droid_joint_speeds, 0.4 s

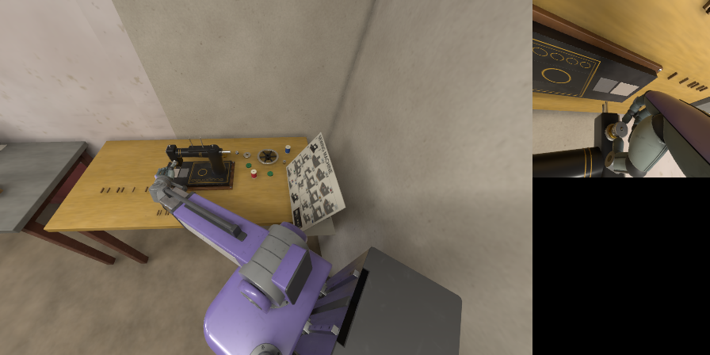R joints -1 73 84 -74 -35 -54, 744 -146 955, 52 -84 12, 54 22 -81, 11, tips 17 26 104, 18 69 105, 7 36 86, -8 32 78, -18 32 70. Torso joints 697. Base. Head -55 52. Camera -1 110 1669, 35 -50 -79, -82 -58 0

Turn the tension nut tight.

[-0.16, 0.03, 0.139, 0.16, -1.12, -1.84, 0.88, 0.000, 0.000, 0.000, 0.000, 0.000, 0.000, 0.000, 0.000, 0.000, 0.000, 0.000, 0.000, 0.000, 0.000, 0.000, 0.000, 0.000, 0.000, 0.000, 0.00, 0.00]
